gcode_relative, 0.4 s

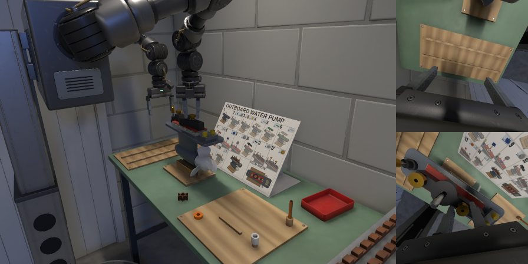R 449 -82 267, 0 0 -100, 78 -63 0, 35. L 469 250 213, 0 0 -100, -100 -4 0, 110. Base. Camera -77 -959 560, 50 80 -34, 84 -54 -3

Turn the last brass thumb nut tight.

T1 G91 G1 X0.1 Y-0.1 Z0.4 A-0.1 B0.0 C46.7 S35.5
